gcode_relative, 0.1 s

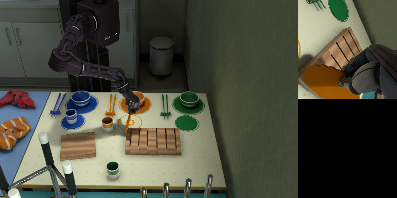R 469 -228 159, 10 -38 -92, 76 62 -17, 0, tips 13 35 104, 20 44 106, 5 44 105, -9 35 47, -18 35 43. Base. Camera 1325 -1107 1177, -51 61 -61, 76 65 1

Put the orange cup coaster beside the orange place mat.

G91 G1 X-13.1 Y14.0 Z-6.5 A-1.3 B6.5 C-1.5 S0.0
